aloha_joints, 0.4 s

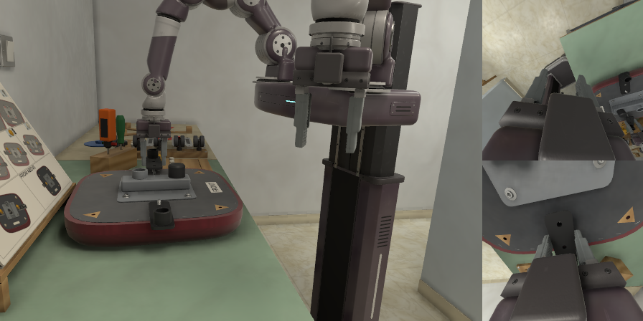R joints 8 38 37 90 -1 14 -90, 418 -241 897, 0 0 -100, 99 -14 0, 46. L joints 42 15 16 119 0 29 3, 298 404 1073, 0 1 -100, 70 -71 0, 58. Torso joints 822. Base. Camera 606 806 1156, -40 -89 -23, -92 40 4
[0.737, 0.265, 0.287, 2.074, -0.006, 0.510, 0.050, 0.61, 0.144, 0.669, 0.651, 1.579, -0.011, 0.237, -1.569, 0.49, 0.822, 0.000, 0.000, 0.000]

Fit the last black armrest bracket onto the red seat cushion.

[0.737, 0.266, 0.287, 2.074, -0.006, 0.509, 0.050, 0.61, 0.141, 0.691, 0.654, 1.565, -0.023, 0.228, -1.554, 0.38, 0.822, 0.000, 0.000, 0.000]
